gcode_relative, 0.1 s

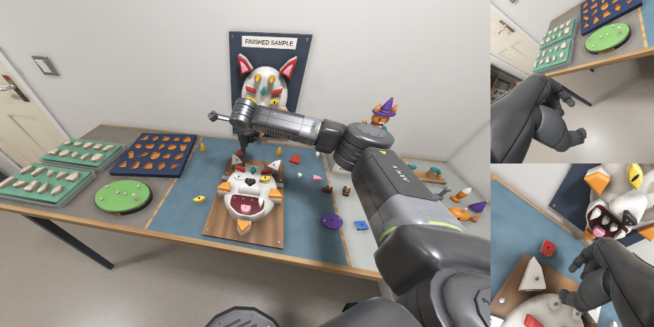R 613 -229 121, 0 0 -100, 84 -54 0, 18, tips 15 24 125, 15 70 126, 6 43 74, -10 40 66, -21 39 59. L 274 419 225, 0 0 -100, -100 0 0, 24, tips 15 -20 124, 15 -74 125, 6 -44 74, -10 -40 66, -21 -39 59. Base. Camera 90 -28 549, 69 -27 -68, -35 -94 2

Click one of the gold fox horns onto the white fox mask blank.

T1 G91 G1 X-1.5 Y-0.1 Z0.9 A0.0 B0.0 C0.0 S18.3
T2 G91 G1 X-1.6 Y-0.1 Z0.5
M100 (base) 4.7 0.1 0.9
